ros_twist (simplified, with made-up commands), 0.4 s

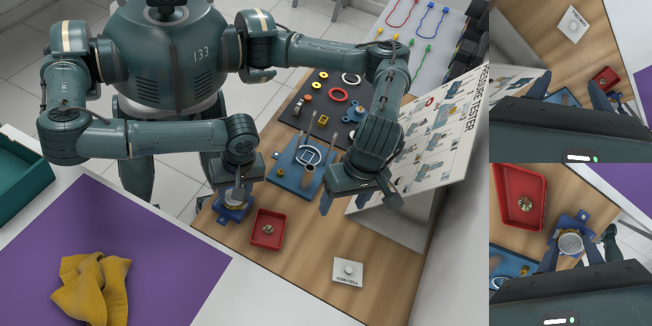R 377 90 46, -1 0 -100, -1 -100 0, 46. L 499 280 135, 0 0 -100, 0 -100 0, 70. Base. Camera 857 -72 804, -59 21 -78, 24 97 8

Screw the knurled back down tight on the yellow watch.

right_twist: {linear: {x: 0.000, y: 0.000, z: 0.000}, angular: {x: -0.02, y: 0.01, z: -1.32}}
right_gripper: {position: 0.037}
left_twist: {linear: {x: 0.000, y: 0.000, z: 0.000}, angular: {x: 0.00, y: 0.00, z: 0.00}}
left_gripper: {position: 0.070}
cmd_vel: {linear: {x: 0.000, y: 0.000}, angular: {z: 0.000}}
